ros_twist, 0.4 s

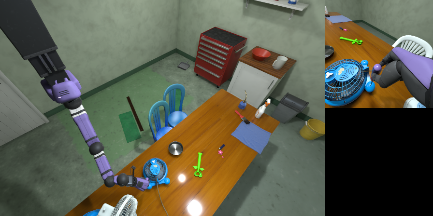R 635 103 993, -18 39 -90, 93 36 -3, 1, tips 18 31 121, 16 63 122, 7 32 70, -8 28 65, -17 31 56. Base. Camera 967 -40 2238, -48 44 -76, 68 73 0

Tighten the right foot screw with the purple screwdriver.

twist: {linear: {x: 0.003, y: 0.000, z: 0.000}, angular: {x: 0.00, y: 0.00, z: 0.00}}
gripper: {position: 0.000}
thumb: {thumb_x: 0.000, thumb_y: 0.000, thumb_z: 0.000}
index: {index_x: 0.000, index_y: 0.000, index_z: 0.000}
middle: {middle_x: 0.000, middle_y: 0.000, middle_z: 0.000}
ring: {ring_x: 0.000, ring_y: 0.000, ring_z: 0.000}
little: {little_x: 0.000, little_y: 0.000, little_z: 0.000}
cmd_vel: {linear: {x: 0.000, y: 0.000}, angular: {z: 0.000}}
